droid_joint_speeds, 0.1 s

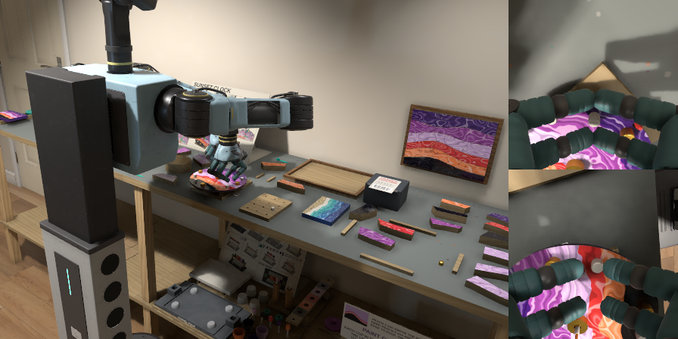R joints 88 36 -106 116 -98 78 94, 380 -99 59, -3 -3 -100, -97 23 2, 14, tips 19 -15 109, 19 15 109, -19 14 108, -19 -14 108. L joints 88 14 -105 77 -89 74 21, 500 27 53, 0 0 -100, 73 -68 -1, 0, tips 19 7 109, 19 -6 108, -19 -7 108, -19 7 108. Torso joints 728. Base. Camera -676 -919 649, 77 52 -38, 57 -82 4

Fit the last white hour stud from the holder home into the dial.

[0.04, 0.76, -0.12, 0.28, -0.16, -0.07, -0.80, 0.87, 0.000, 0.000, 0.000, 0.000, 0.000, 0.000, 0.000, 0.000, 0.000, 0.000, 0.000, 0.000, 0.00, -0.01, 0.00, -0.02, 0.00, 0.00, -0.03, 1.00, 0.000, 0.000, 0.000, 0.000, 0.000, 0.000, 0.000, 0.000, 0.000, 0.000, 0.000, 0.000, 0.000, 0.000, 0.000, 0.00]
